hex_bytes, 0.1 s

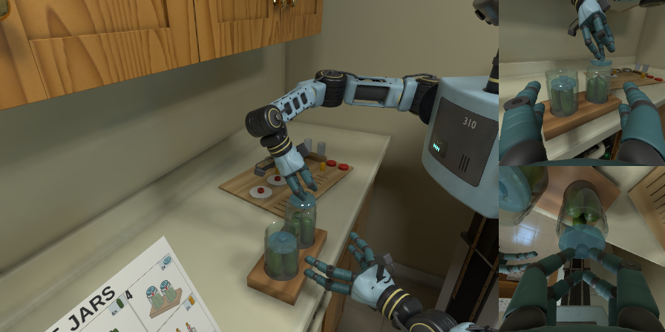R 138 426 683, 50 86 0, 1 0 100, 16, tips 18 -16 131, 19 17 131, -19 7 128, -19 -6 127. L 168 486 508, -54 0 84, 84 0 54, 112, tips 19 66 131, 19 -66 131, -19 -66 131, -19 66 131. Base. Camera 622, -1 46 89, 100 3 0

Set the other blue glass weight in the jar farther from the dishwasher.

818800810800800800FDB80080080080D7F97FA800800800800800800800800800800800800000800800800800800800800800800800800800800800800
